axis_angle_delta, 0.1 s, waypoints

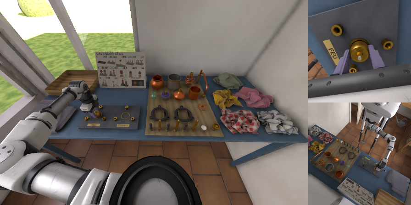R 660 401 50, 0 0 -100, 100 0 0, 43. Base. Camera 249 2 611, 68 2 -74, 3 -100 0

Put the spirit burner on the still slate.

position: 0.0 -0.1 -0.7; rotation: -0.84 -0.54 -0.07 0.5; gripper: 3.3
base: 0.0 0.1 0.0
